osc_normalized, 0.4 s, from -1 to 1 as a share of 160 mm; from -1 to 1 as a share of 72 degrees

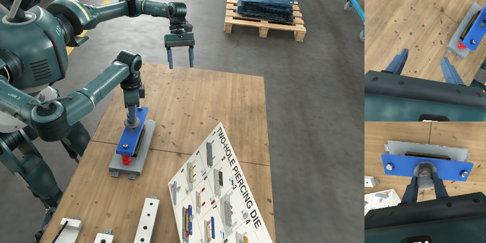R 421 3 164, 0 -1 -100, -54 84 0, 31. L 482 304 211, 32 -44 -84, -81 -58 0, 72. Base. Camera 876 -784 925, -24 71 -66, 93 37 6

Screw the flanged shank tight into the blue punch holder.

[-0.010, 0.037, -0.056, -0.003, -0.001, 0.016, 1.00, 0.000, 0.000, 0.000, 0.000, 0.000, 0.000, -0.31, 0.000, 0.000, 0.000]
